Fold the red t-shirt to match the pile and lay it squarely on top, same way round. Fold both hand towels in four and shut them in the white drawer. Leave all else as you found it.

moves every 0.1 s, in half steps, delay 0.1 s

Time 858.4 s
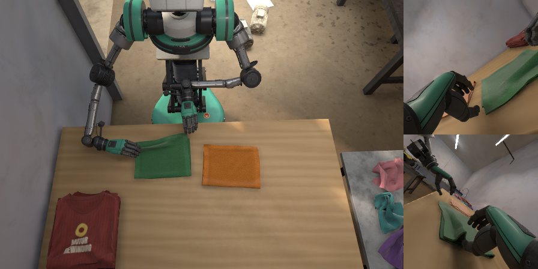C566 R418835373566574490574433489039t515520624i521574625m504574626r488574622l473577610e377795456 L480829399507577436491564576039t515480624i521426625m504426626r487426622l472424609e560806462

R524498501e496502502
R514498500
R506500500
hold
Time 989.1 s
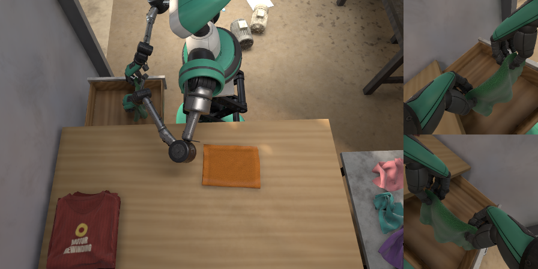C566 R411833469514598487404511476006t516539623i521560625m504561625r488559621l472557609e440784566 L413833435513598514598490483007t517461623i520439625m504439625r487443621l472442609e479783353

R506540500502498494500 L504540500
R500540500 L498542500500500494500
R492540500500500496500 L492540500500500494500
R484536500500500494500 L486536500498500494500
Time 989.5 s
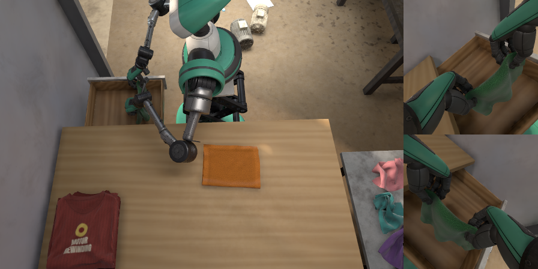C566 R412841469517598488404514475006t517539623i521560625m504561625r488559621l472557609e442787566 L413841435517598513597486483007t517461623i520439625m504439625r487443621l472442609e479786354

R474528499e494500492 L476528499
R466520499 L466520499500500498500
R460514497500500500500 L460514499
R458510497500500498500 L458512499500500498500
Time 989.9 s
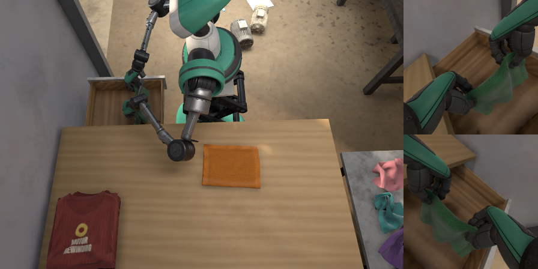C566 R406846469520597489405517475006t517539623i521560625m504561625r488559621l472557609e440788564 L407846435519597513597483483007t517461623i520439625m504439625r487443621l472442609e476790357

R458510497 L458510499
R460512499 L458512499
R460514499500500500500 L460512499500500500500e476506515
R460512499 L460514499
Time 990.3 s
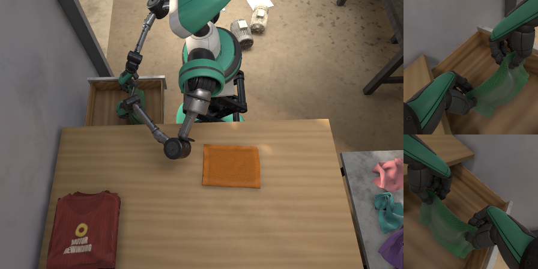C566 R397849468521597489405518475006t517539623i521560625m504561625r488559621l472557609e439788561 L399849434520597513597482483007t517461623i520439625m504439625r487443621l472442609e471793361

R460512499502500498500 L460514497500500498500
R462512499 L462514499
R468510497 L468510499
R476508499 L478508499
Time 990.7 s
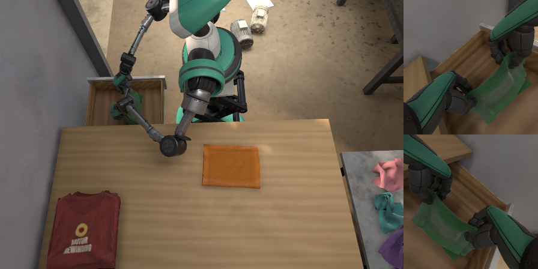C566 R390851468522597490405519475006t516539623i521560625m504561625r488559621l472557609e437788557 L391852434521597513597481482007t517461623i520439625m504439625r487444621l472442609e467794365

R488504500 L488504500
hold
hold
hold
hold
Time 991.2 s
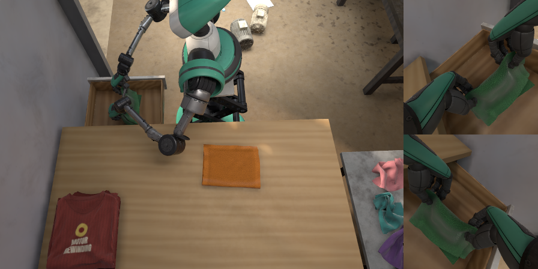C566 R388852468522597490405519475006t516539623i521560625m504561625r488559621l472557609e437788556 L390852434521597513597481483007t517461623i520439625m504439625r487444621l472442609e466795365

R496504500 L496502500
R490506500500498498500 L490506500500502498500
R482512498e492496492 L482510500
R476514497e492496488 L478514499
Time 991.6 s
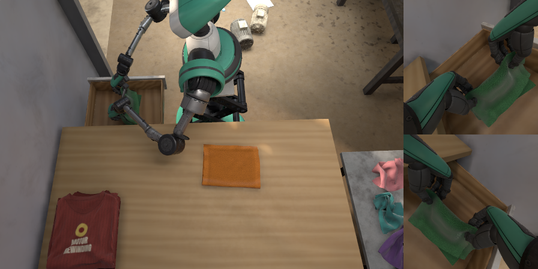C566 R386853468523597490405520474006t517539623i521560625m504561625r488559621l472557609e436788555 L388853434522597512596481482007t517461623i520439625m504439625r487444621l472442609e465795367

R476516497 L476516499498500498500
R476514499498500498500 L476516499
R476516499 L476516499500500498500
R474516499 L476518499500500498500
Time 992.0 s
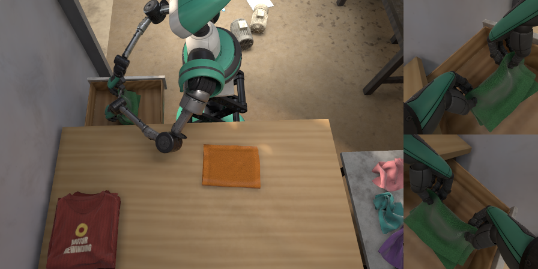C566 R382857468524596489406521474006t517539623i521560625m504561625r488559621l472557609e435788552 L383857434523597512596479482007t517461623i520439625m504439625r487444621l472442609e462797370

R474514497 L474516499
R474516499502500498500 L476518499
R476516499 L476516499500500498500
R476516499 L476516499
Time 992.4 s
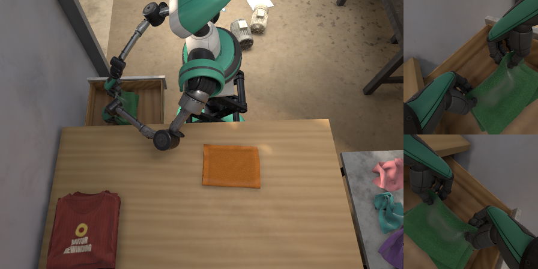C566 R377860468525596490406522474006t517539623i521560625m504561625r488559621l472557609e434789548 L378860433524596512596478482007t517461623i520439625m504439625r487444621l472442609e459798374

R476516499 L474516499
R476516499500498498500 L476516499
R476516497 L476516499498500498500
R474516497 L476516499
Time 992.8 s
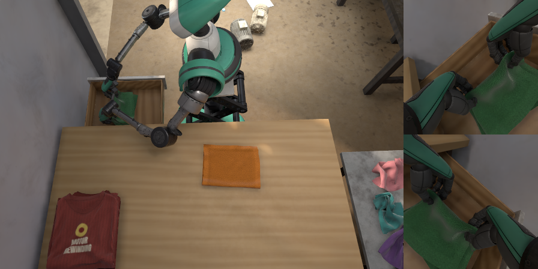C566 R372864467526596490406523473006t517539623i521560625m504561625r488559621l472557609e433790544 L373864433525596511596477482007t517461623i520439625m504439625r487444621l472442609e455799378

R474516497 L474516499
R474516499500500498500 L476518499
R476516499 L474516499500502498500
R476516499 L476516499
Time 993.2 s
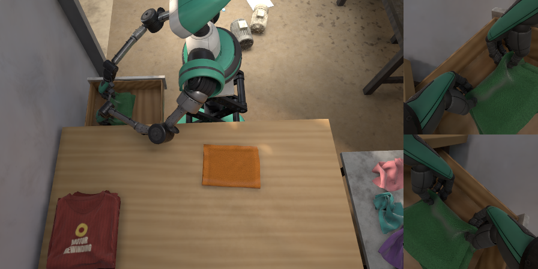C566 R367867467528596490407524473006t517539623i521560625m504561625r488559621l472557609e432790538 L368867433527596511595476481007t517461623i520439625m504439625r487444621l472442609e452799383

R474516499 L474516499
R476516497502500498500 L476518499
R480514497 L480512499500500500500
R486510500 L486510500500500498500
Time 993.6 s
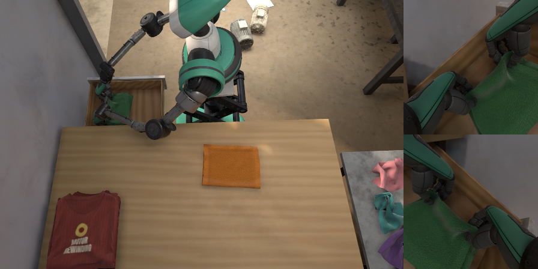C566 R363871467529595491407526473006t517539623i521560625m504561625r488559621l472557609e432791531 L364871433528596511595475481007t517461623i520439625m504439625r487444621l472442609e448799388

R492504502
L498502500
hold
R500500500
hold
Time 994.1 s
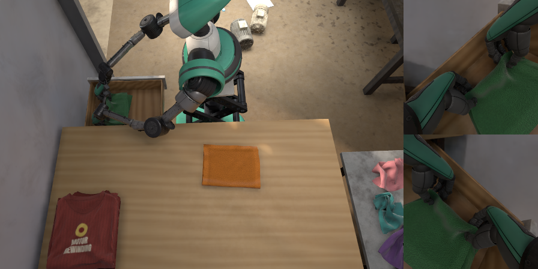C566 R361871467529595491407526473006t517539623i521560625m504561625r488559621l472557609e432791530 L363871433528595511595474481007t517461623i520439625m504439625r487443621l472442609e447799389

Rt500512495i499491497r500501500
R498500500t500511496 L498502500
R494502502500500498500t500509497i500492498m500496499 L496502502t499489496i500508498l500499500
Rt499503499i500496499m500498499r500501501l500503500 L494502502500500498500t499496498i500505499m500502499r500498500l500497500
R494502502500502498500t499493501i500503500m500503500r499505501l501508500 L494502502t498507501i501498500m500497500r500492501l500492500
R494500500t498490501i500505500m500505500r499505501l500509500 L494500500t498510501i501497500m500495500r500491501l500492500
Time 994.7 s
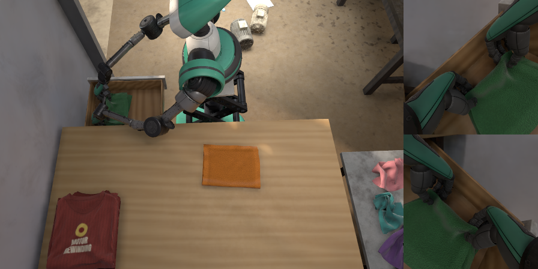C566 R361872467530595491407526473008t516537624i521560626m504561625r488561621l472559609e431791528 L362872433529595511594473481009t517463623i520438625m504439625r487442621l472440609e446799391

R494498500500500498500m500503500l500507500 L496500500t498510501i501496500m500495500r500493500l500493500
R494498500t499491500i500505500m500505500r500505500l500507500 L496500500t498510500i500494500m500495500r500495500l500494500
R494498500t500496500m500503500r500503500l500504500 L496500500t498509500r500496500
R494498498t500495500i500505500m500505500r500505500l500506500 L494498500t499507500i500496500m500496500r500496500l500495500
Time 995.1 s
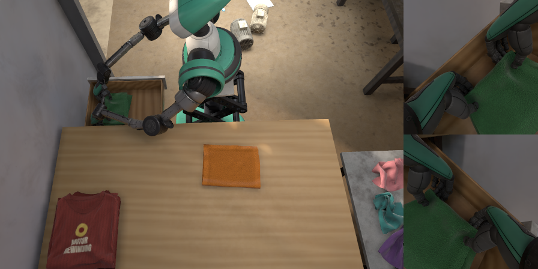C566 R360872467531595491408528474026t515526624i521567626m504567625r487567622l472569609e431790525 L361872433529595511594473481027t515475624i521432625m504433625r487432622l472430609e446799392

R494498500i500503500l500503500 L494498500t500503500i500496500m500496500r500495500l500495500
R496498500t500495500i500505500m500505500r500505500l500505500 L494496500t501501500m500496500r500496500
R496498500 L494496500t501502500i500496500m500495500r500495500l501496500
R496496500t500496500i500504500m500504500r500504500l500504500 Lr500497500
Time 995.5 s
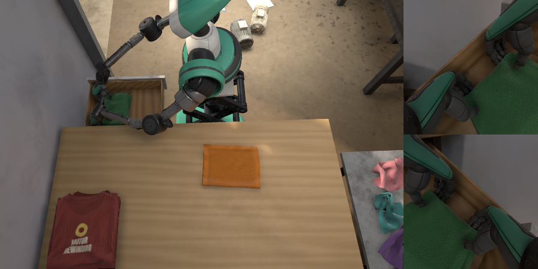C566 R359872467531595491408528474036t515522624i521572626m504572625r487572622l472574609e431790524 L360871433529595511594473481037t515479624i521427625m504428625r487427622l472425609e445798392

R496498500 L496498500l500498500
R498498500
hold
hold
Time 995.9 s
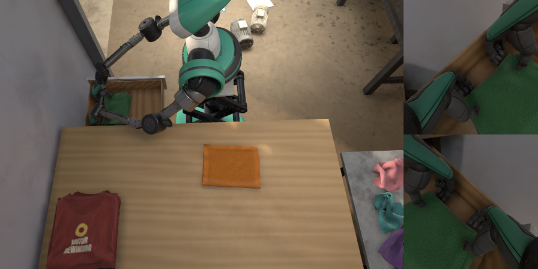C566 R358871467531595491408528474041t515519624i521575626m504575626r487575622l472577609e431789523 L359871433529595511594473481041t515481624i521425625m504425625r487424622l472423609e444798393

hold
R498494500502500502500 L498494502
R494488500t500499500i500501500m500501500r500501500l500501500 L496488502500498500500t500501500i500499500r500499500l500499500
R494478502500502504500 L496478502500498502500
R498472502498502506500m500501500l500502500 L498472500500498504500t500502500i500499500m500499500r500499500l500499500
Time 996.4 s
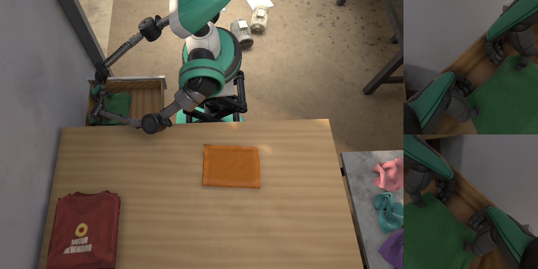C566 R357870467530595492407527474042t514518624i521576626m504576626r487576622l472578609e431789524 L358870433529595511595473482042t515481624i521425625m504425625r487424622l472422609e444797393

R502468502t501499500l500501500e493488538 L500468500502500506500
R504466500500500506500t501498500i500501500m500501500r500501500l500501500 L502466500502500506500i500499500m500498500r500499500l500498500
R504466500500500506500l500501500 L504466498502498506500
R506468500498500506500i500502500m500502500r501502500 L504466498500498506500t500502500i500498500r500498500e509490472
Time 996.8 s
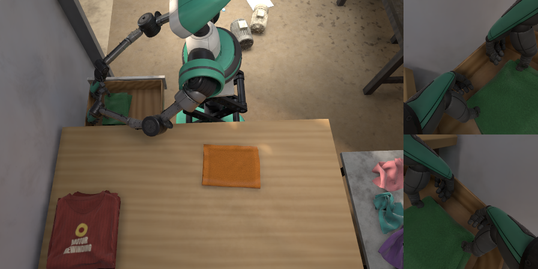C566 R357863467525596491406522475045t515517624i521576626m504577626r487577622l472579609e429787532 L358864433525596512596477482044t515483624i521424625m504423625r487423622l472421609e446797388

R506466502498502506500t500499500l500501500 L506466498500498506500
R506466502498502506500t500499500r500502500l500502500 L506466500502500506500m500499500l500499500
R506466502498500506500 L508468500502500506500
R508468500498500506500t500498500i500501500m500501500 L508468500502500506500t500501500i500499500m500498500r500499500l500498500
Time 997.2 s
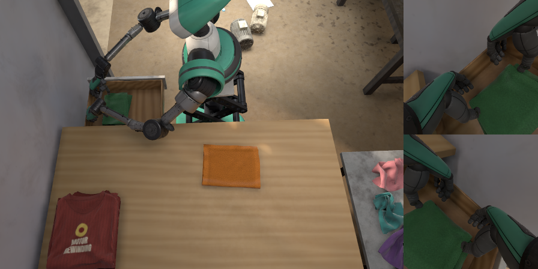C566 R358857467521597490405518475047t515516624i521578626m504578626r488579622l472581609e429785538 L359857433521597513597482483047t515484624i521422625m504422625r487421622l472420609e448796383

R508468500498500506500r500501500 L508466498500498506500
R508468502498502506500i500502500m500501500r500501500l500501500 L508466500502498506500t500502500i500498500r500498500
R508466502498502506500t500499500m500501500 L508466500502500506500
R508468502500502506500t500499500r500501500l500501500 L508468500502500506500m500499500l500499500
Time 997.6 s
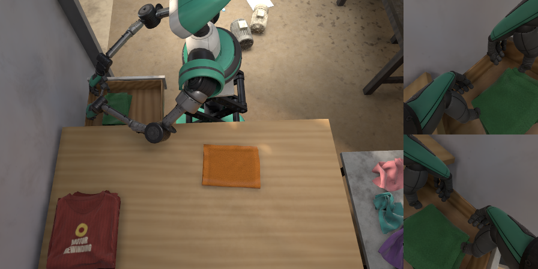C566 R359851468516598488404513476050t515514624i521579626m504579626r487580622l472582609e430784543 L360850433516598514598486484050t515486624i521421625m504420625r487420622l472418609e450795379

R506474500500500504500 L506474498500500506500
R506482500500500502500 L504482500
R502490500 L502490500
hold
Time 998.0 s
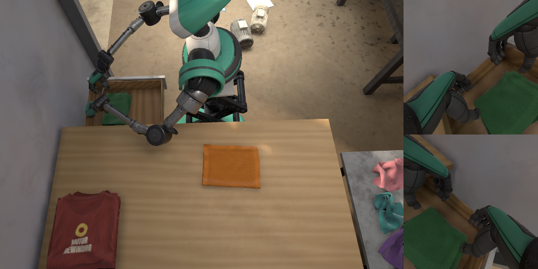C566 R360846468514598488403511476051t515514624i521580626m504580626r487580622l472582609e430783545 L361846433513598514598490483051t515486624i521420625m504420625r487419622l472417609e451794377

R500498500
hold
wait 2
R504488500498500502500t500499500i500501500m500501500r500501500l500501500 L504486500502500502500t500501500r500499500
R510474500498502504500t500498500i500502500m500502500r500502500l500502500 L508472498502500504500t500502500i500498500m500498500r500498500l501498500
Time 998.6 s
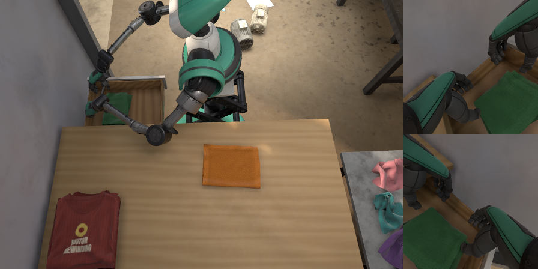C566 R360845468514598488403511476051t515514624i521580626m504580626r487581622l472583609e430783546 L361846433513598514598489483051t515486624i521420625m504420625r487419622l472417609e451794377

R518454500498506506500e501482524 L512454494502504506500
R524444497498510508500t500498500i500502500m500502500r500502500l500502500e499478526 L514444494500508508500t500502500i500497500m500498500r500498500l500498500
R528438493498514508500t500497500i500502500m500503500r500502500l500502500 L510438488502512508500t500503500m500498500r500498500l500498500
R534444489500518508500i500502500r500502500 L508442486502518508500i500498500r500498500
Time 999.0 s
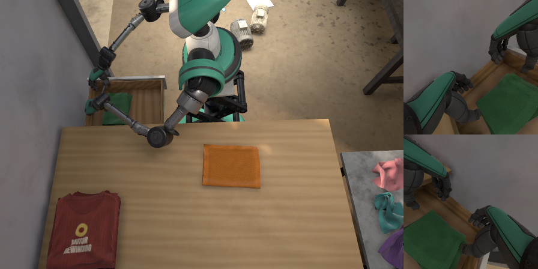C566 R363836467508599485402505481056t515511624i521582626m504582626r487583622l472585609e430779551 L363836432509599514598494480056t515489624i521417625m504417625r487417622l472415609e454791372

R536450483500524506500t500496500i500504500m500504500r500504500l500503500 L505448480502524506500t500504500i500497500m500496500r500496500l500497500
R537460479500528506500t500498500i500503500m500502500r500503500 L501458478502526506500t500502500m500498500r500498500l500498500
R535468473500530506500t500496500i500504500m500504500r500504500l501503500 L497468474502528504500t501504500i499496500m500496500r500496500
R533476469500532504500 L493476472502530504500t501502500i499498500m500498500r500498500l500499500
